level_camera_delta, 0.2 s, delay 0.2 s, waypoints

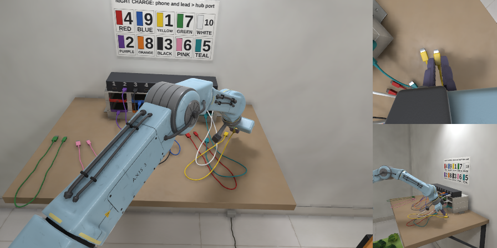R 211 557 799, 27 84 47, 87 0 -50, 11. Camera 609, 3 56 83, 100 -5 0

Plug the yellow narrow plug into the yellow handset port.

R501459466500502500489
